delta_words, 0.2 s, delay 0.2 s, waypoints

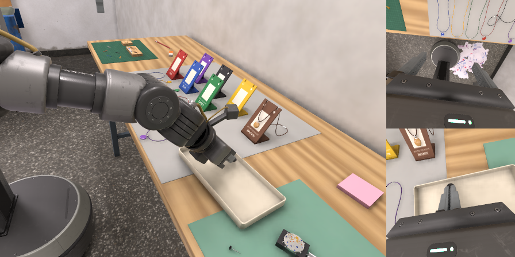R 118 401 460, 60 70 37, 53 -1 -85, 2. L -293 149 879, 0 100 0, 33 0 -94, 110. Camera 1301, 4 57 82, 100 -7 0

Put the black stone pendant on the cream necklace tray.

R down 17 ccw 1 close 2 L right 0
